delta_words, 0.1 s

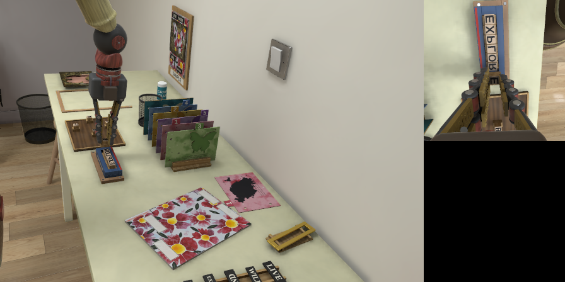R -248 521 967, -6 100 -2, -91 -7 -41, 15. Camera 596, 5 46 89, 99 -11 0

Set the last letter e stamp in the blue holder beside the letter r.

R right 1 down 5 away 1 tipleft 1 close 5
